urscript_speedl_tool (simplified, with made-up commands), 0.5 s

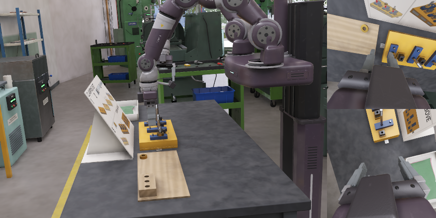R -22 303 1824, -6 87 -48, -100 -6 0, 94. L -68 382 1369, 0 100 1, -8 -1 100, 38. Base. Camera 506, -1 24 97, 100 6 0

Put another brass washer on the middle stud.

right: speedl(in_tool([0.001, 0.000, 0.000, 0.00, 0.00, 0.00]), a=5)
right: rq_move(1)
left: speedl(in_tool([0.077, -0.131, 0.077, 0.00, 0.00, 0.00]), a=5)
left: rq_move(152)
set_base([0.000, 0.000, 0.000])
